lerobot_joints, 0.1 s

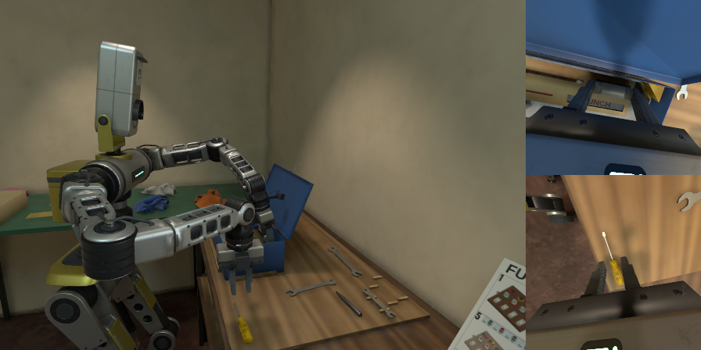R joints 80 59 -83 105 -95 88 -55, 439 -267 97, 3 3 -100, 98 19 3, 27. L joints 101 8 -112 77 -90 70 83, 533 19 100, 25 6 -97, 24 -97 0, 64. Torso joints 402. Base. Camera 445 -959 549, 6 97 -22, 100 -6 2
{"right_j1.pos": 79.7, "right_j2.pos": 58.9, "right_j3.pos": -82.5, "right_j4.pos": 105.1, "right_j5.pos": -95.3, "right_j6.pos": 87.6, "right_j7.pos": -55.4, "right_grip.pos": 25, "left_j1.pos": 100.6, "left_j2.pos": 8.2, "left_j3.pos": -112.3, "left_j4.pos": 76.8, "left_j5.pos": -89.8, "left_j6.pos": 70.2, "left_j7.pos": 82.9, "left_grip.pos": 58, "t1.pos": 402.0, "forward.pos": 0.0, "left.pos": 0.0, "turn_left.pos": 0.0}

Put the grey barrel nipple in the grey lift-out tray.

{"right_j1.pos": 79.3, "right_j2.pos": 56.7, "right_j3.pos": -85.6, "right_j4.pos": 106.2, "right_j5.pos": -101.8, "right_j6.pos": 89.9, "right_j7.pos": -55.4, "right_grip.pos": 25, "left_j1.pos": 100.6, "left_j2.pos": 8.2, "left_j3.pos": -112.3, "left_j4.pos": 76.8, "left_j5.pos": -89.8, "left_j6.pos": 70.2, "left_j7.pos": 82.9, "left_grip.pos": 49, "t1.pos": 402.1, "forward.pos": 0.0, "left.pos": 0.0, "turn_left.pos": 0.0}
